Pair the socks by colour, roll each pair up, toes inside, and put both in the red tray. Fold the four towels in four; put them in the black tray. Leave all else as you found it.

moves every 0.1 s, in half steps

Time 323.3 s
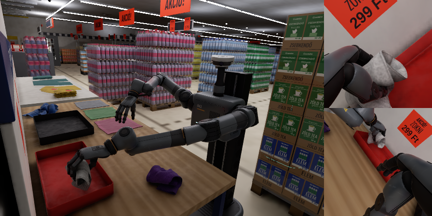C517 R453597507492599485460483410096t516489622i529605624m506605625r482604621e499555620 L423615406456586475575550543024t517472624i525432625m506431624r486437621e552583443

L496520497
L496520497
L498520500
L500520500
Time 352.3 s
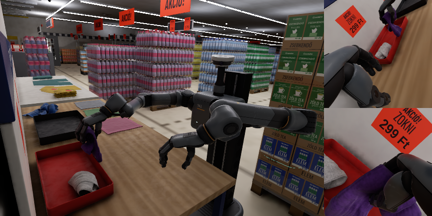C517 R417600443475595479430468437023t517528623i525567624m506569624r486563621e473581555 L512590393479598504596521484050t517487624i527420625m506420625r484420621e627558415

R438510495495506505500 L460494537501498504500
R438510493494506507500 L460496537499496504500e482490500
R441512490494504507500 L459496539499496504500
R442514492495504505500 L459494539
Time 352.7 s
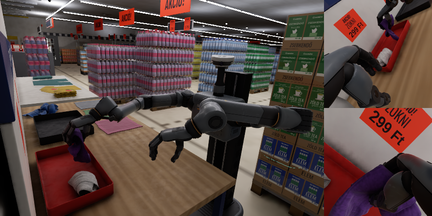C517 R403603441471593476429463440023t517528623i525567624m506569624r486563621e474583548 L503589401476597503596524486050t517487624i527420625m506420625r484420621e623557415

R446516493497504505500 L462496535501498504500
R453518492497504505500 L465496530
R461518492497504505500 L472498527500498502500
R469516494 L477498522500498502500
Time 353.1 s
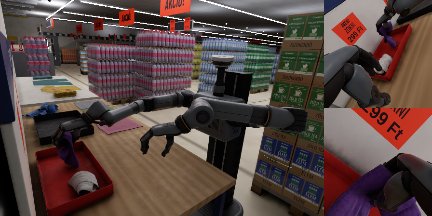C517 R393607440468591475428459443023t517528623i525567624m506569624r486563621e478584539 L495588408475597503596526488050t517487624i527420625m506420625r484420621e618557414

R476516497498502502500 L484498519
R484520499 L489498514
R490522500500500502500 L492498511
R492524500 L494500509
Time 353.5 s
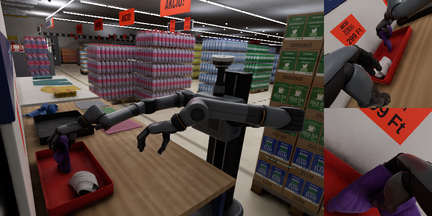C517 R389611439467591474428458444023t517528623i525567624m506569624r486563621e480585534 L492588412474597503596526488050t517487624i527420625m506420625r484420621e616557414

R494526501 L496500507
R496528499 L497500504
R498526500 L498498502
R500516500
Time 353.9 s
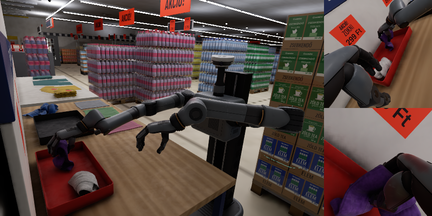C517 R388617439466591475429458444023t517528623i525567624m506569624r486563621e482587531 L491588412474597503596526488050t517487624i527420625m506420625r484420621e615557414

hold
hold
L502500500
hold
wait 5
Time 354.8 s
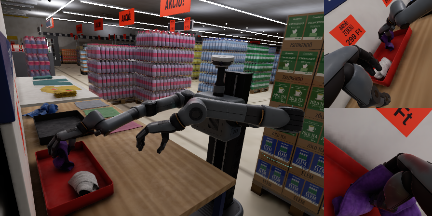C517 R388618439466591475429458444023t517528623i525567624m506569624r486563621e482588532 L491588413474596503596526488050t517487624i527420625m506420625r484420621e615557414

hold
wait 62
R506504501500502498500
R514506503503504496500
R518508504503506496500
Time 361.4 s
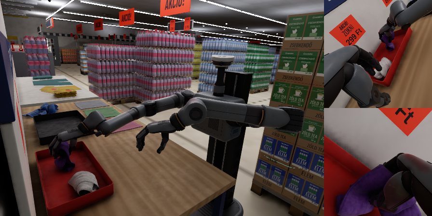C517 R389618439467591476427460445023t517528623i525567624m506569624r486563621e481588533 L491588412474596503596526488050t517487624i527420625m506420625r484420621e615557414

R518508504503504496500e489500522
R517508506503504496500
R517508506503504496500
R517510506503504495500
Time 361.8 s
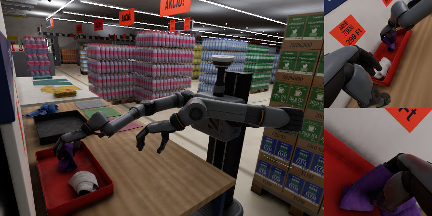C517 R393621440469593479424463447023t517528623i525567624m506569624r486563621e479589538 L491588413474596503596526488050t517487624i527420625m506420625r484420621e615557414

R518510504503504495500
R518510504503506495500
R516510503503506495500
R514510503505504495500
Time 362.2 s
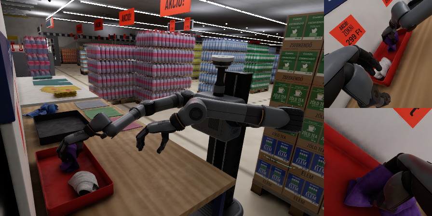C517 R397623441472594483421467449023t517528623i525567624m506569624r486563621e478590539 L491588413474596503596526488050t517487624i527420625m506420625r484420621e615557414

R514510503503504495500
R510508502503504495500
R505508503503504495500
R506508501503502496500
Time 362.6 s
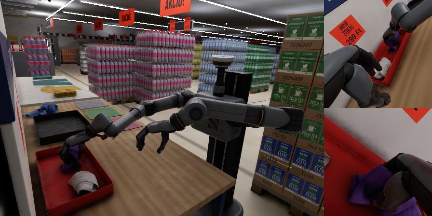C517 R399625442475596486418471451023t517528623i525567624m506569624r486563621e478590539 L491588413474596503596526488050t517487624i527420625m506420625r484420621e615557414

R506508501503502496500
R504508501503502496500
R502504502503502496500
R502502502500502498500
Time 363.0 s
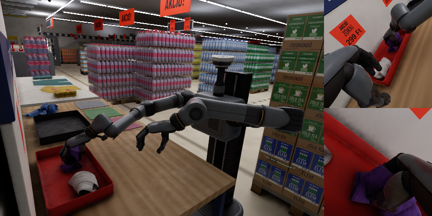C517 R400626442477597488416474451023t517528623i525567624m506569624r486563621e479590538 L491588412474596503596526488050t517487624i527420625m506420625r484420621e615557414

hold
hold
hold
hold
R500500500
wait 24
R498500498
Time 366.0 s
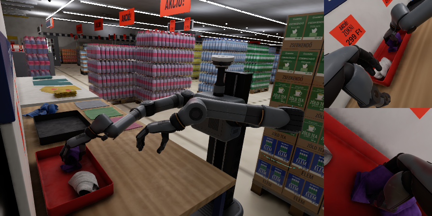C517 R400627442477597487416474452023t517528623i525567624m506569624r486563621e479590538 L491588413474596503596526488050t517487624i527420625m506420625r484420621e615557414

R495498497t500499500i500501500r500501500
R495498495t500494501i500505501m500504501r499508500
R496498497t500495500i500503500m500502500
R496498497t500490500i501508500m500507500r499511500
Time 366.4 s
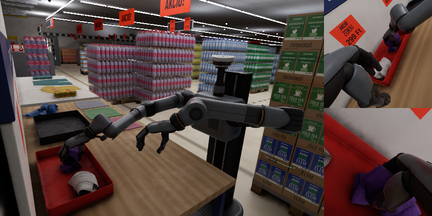C517 R399626441478597487416474452030t517524624i526571625m506571625r485569621e480590536 L491588412474596503596526488050t517487624i527420625m506420625r484420621e615557414

R496498499t500497500i500501500m500501500r500503500
R496498497t500494500i501506500m500506500r499506500
R496496497t500498500i500502500m500502500r500502500
R498496498t500493500i501507500m500507500r499508500
